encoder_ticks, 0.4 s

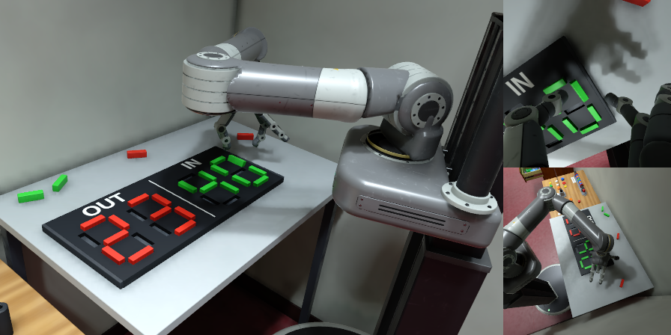R joints -28 90 -87 117 56 103 22, 456 -253 882, -4 -3 -100, -80 -60 5, 66, tips 0 -46 176, 30 122 159, 0 43 178, -30 124 157. Torso joints 793. Camera 154 883 1439, 20 -86 -48, -95 -28 11
1726,3070,1057,3379,2691,3222,2304,66,0,-46,176,30,122,159,0,43,178,-30,124,157,793

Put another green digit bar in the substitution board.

1724,3087,1035,3376,2668,3276,2483,67,0,-46,176,30,125,157,0,43,178,-30,124,158,786
